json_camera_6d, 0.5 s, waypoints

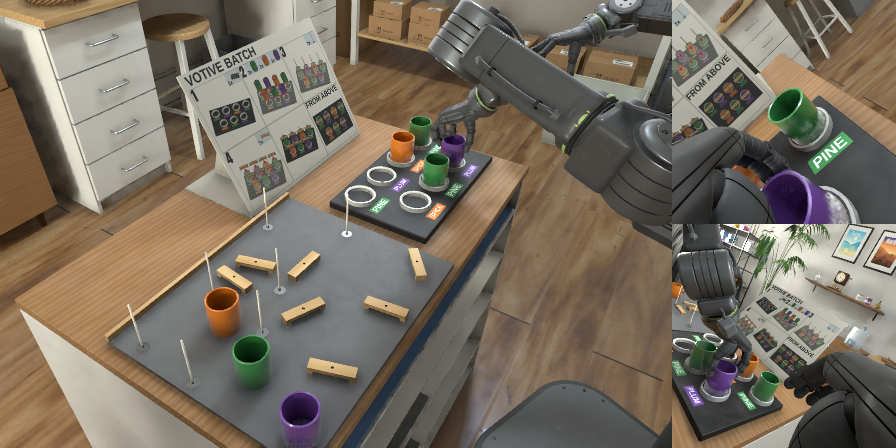R 478 -337 1199, -34 88 33, -94 -30 -18, 81, tips 13 -10 103, 18 89 104, 3 90 105, -11 90 102, -24 88 86. L 257 -178 1184, -1 79 62, 84 34 -43, 45, tips 12 -6 105, 21 -64 105, 5 -65 105, -8 -36 47, -18 -35 43. Base. Camera 662, 1 -79 -62
{"right": {"position": [0.478, -0.337, 1.199], "rotation": [0.055, 0.371, -0.927, -0.937, -0.300, -0.176], "gripper": 0.081, "thumb": [0.013, -0.010, 0.103], "index": [0.018, 0.089, 0.104], "middle": [0.003, 0.090, 0.105], "ring": [-0.011, 0.090, 0.102], "little": [-0.024, 0.088, 0.086]}, "left": {"position": [0.257, -0.178, 1.184], "rotation": [0.546, -0.514, 0.661, 0.838, 0.342, -0.426], "gripper": 0.045, "thumb": [0.012, -0.006, 0.105], "index": [0.021, -0.064, 0.105], "middle": [0.005, -0.065, 0.105], "ring": [-0.008, -0.036, 0.047], "little": [-0.018, -0.035, 0.043]}, "base": [0.000, 0.000, 0.000]}

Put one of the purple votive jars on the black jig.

{"right": {"position": [0.478, -0.337, 1.198], "rotation": [0.055, 0.371, -0.927, -0.938, -0.300, -0.175], "gripper": 0.081, "thumb": [0.013, -0.010, 0.103], "index": [0.018, 0.089, 0.104], "middle": [0.003, 0.090, 0.105], "ring": [-0.011, 0.090, 0.102], "little": [-0.024, 0.088, 0.086]}, "left": {"position": [0.257, -0.174, 1.187], "rotation": [0.546, -0.516, 0.660, 0.838, 0.342, -0.425], "gripper": 0.031, "thumb": [0.013, -0.014, 0.104], "index": [0.020, -0.061, 0.105], "middle": [0.005, -0.061, 0.104], "ring": [-0.009, -0.035, 0.047], "little": [-0.017, -0.034, 0.043]}, "base": [0.000, 0.000, 0.000]}
